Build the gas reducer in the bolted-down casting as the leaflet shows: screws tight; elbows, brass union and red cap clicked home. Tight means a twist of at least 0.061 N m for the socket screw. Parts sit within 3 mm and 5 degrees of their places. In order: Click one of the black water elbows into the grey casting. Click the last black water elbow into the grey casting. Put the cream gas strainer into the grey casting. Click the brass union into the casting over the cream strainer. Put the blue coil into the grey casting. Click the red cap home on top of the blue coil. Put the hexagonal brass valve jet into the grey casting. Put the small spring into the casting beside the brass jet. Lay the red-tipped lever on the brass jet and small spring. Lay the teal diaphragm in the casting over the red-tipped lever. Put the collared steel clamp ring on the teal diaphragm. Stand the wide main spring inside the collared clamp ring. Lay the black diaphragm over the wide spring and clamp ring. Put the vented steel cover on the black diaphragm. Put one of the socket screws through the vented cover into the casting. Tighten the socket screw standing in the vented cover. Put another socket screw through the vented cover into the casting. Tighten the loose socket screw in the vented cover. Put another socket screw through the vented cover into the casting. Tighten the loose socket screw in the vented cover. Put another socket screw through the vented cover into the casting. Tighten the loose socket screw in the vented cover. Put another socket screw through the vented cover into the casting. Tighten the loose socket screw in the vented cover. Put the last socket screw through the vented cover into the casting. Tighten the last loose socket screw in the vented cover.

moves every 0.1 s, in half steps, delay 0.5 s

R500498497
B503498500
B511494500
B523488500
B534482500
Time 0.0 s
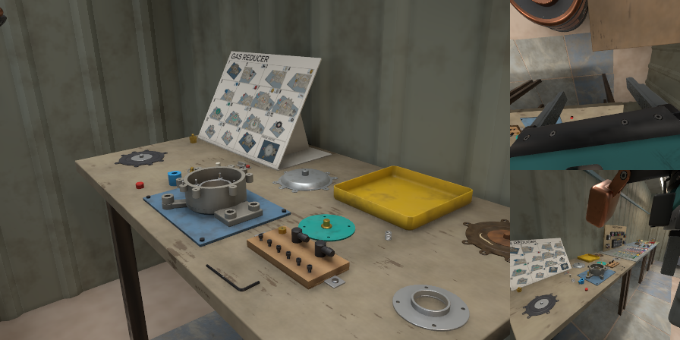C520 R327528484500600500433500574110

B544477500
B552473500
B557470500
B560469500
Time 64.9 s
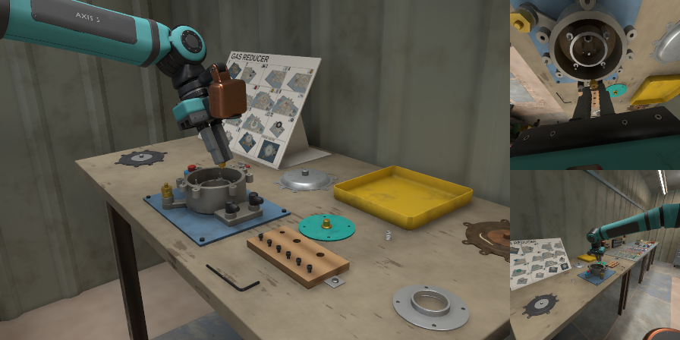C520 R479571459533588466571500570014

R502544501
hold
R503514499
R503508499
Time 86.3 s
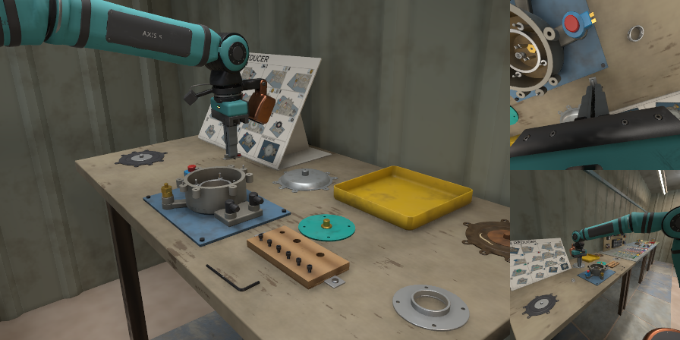C520 R481581497500600500450500587003

R488502428500400500500
R487502428500400500500
R489504429500400500500
R489504430500402500500
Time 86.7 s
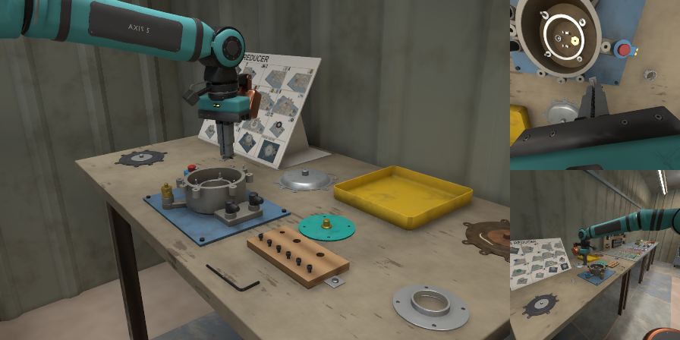C520 R479578486500600500413500549003

R490508437500410502500
R492514445498422502500
R495530462499444502500
R498544477
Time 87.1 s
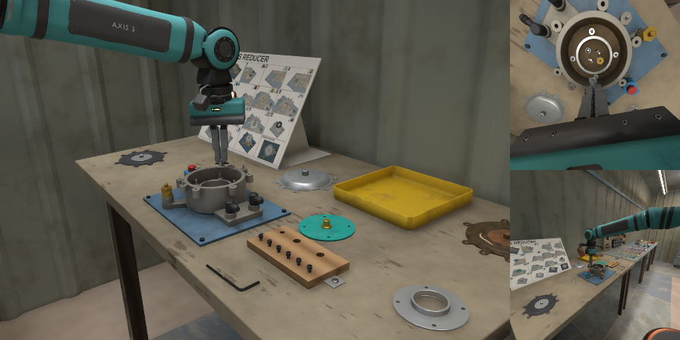C520 R477577475500600500400500498003

R502546489500486500500
R502536497
R503524499
hold
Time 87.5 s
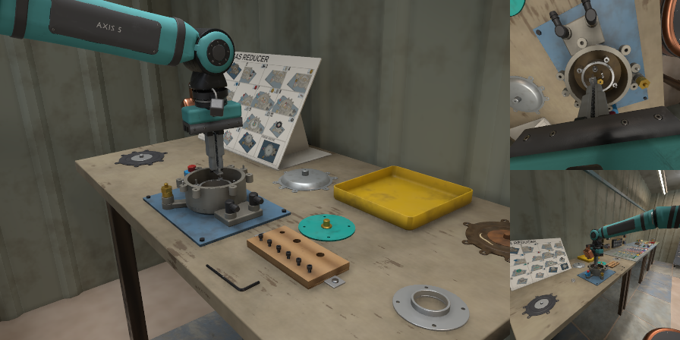C520 R475578465500600500412500452003

hold
R502504501500498500500
hold
hold
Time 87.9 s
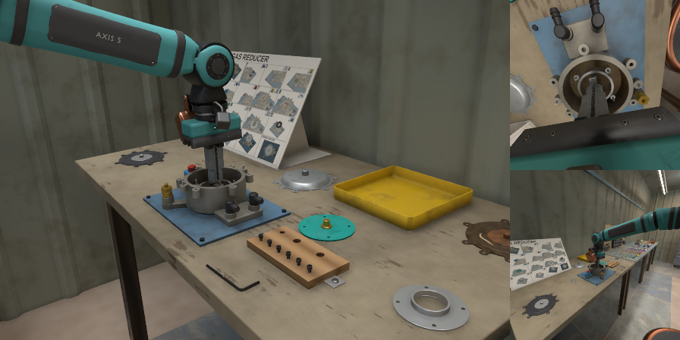C520 R475584463500600500417500444003

hold
R503506499
R502510501499500502500
R502512501
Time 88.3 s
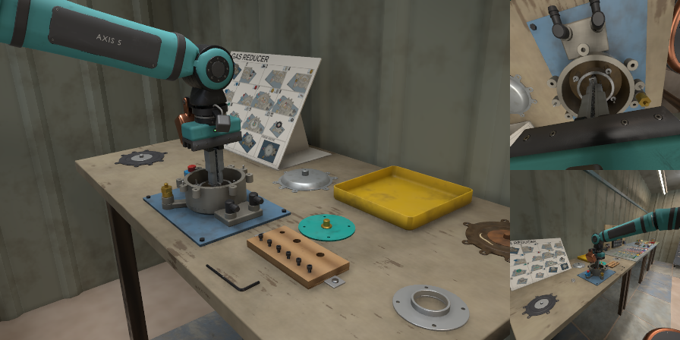C520 R474585463500600500417500444003

R502514501
R502516501
R503516499
R503514499
hold
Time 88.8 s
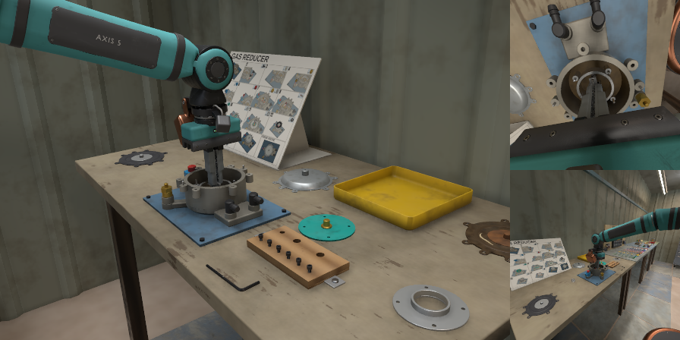C520 R474585463500600500418500443003

hold
hold
R503504499500500500510
hold
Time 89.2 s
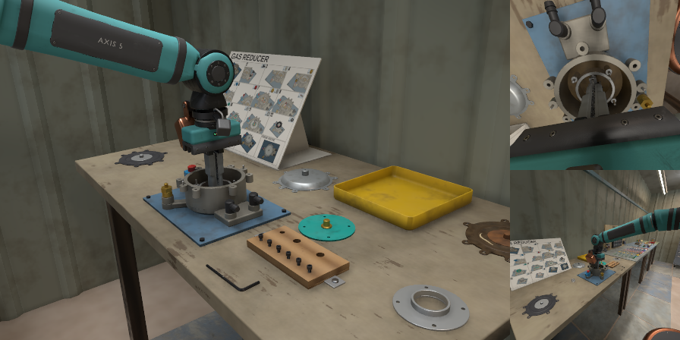C520 R474587463500600500418499443003

hold
hold
R502500501
R503476499
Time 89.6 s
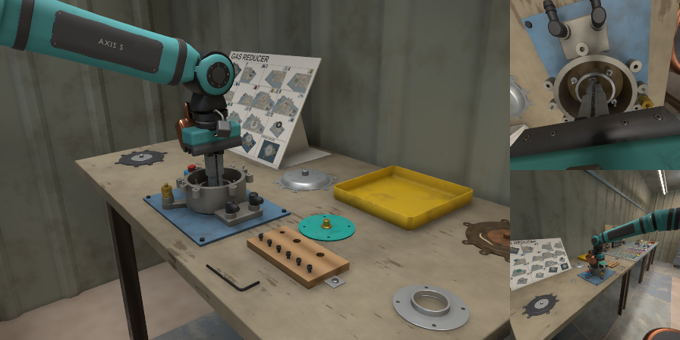C520 R474588463500600500418499443003

R507452497500504500500
R526436487500516500500
R553436473500532500500
R590454451500552500500
R618476435500570500513
R640504423500582500500
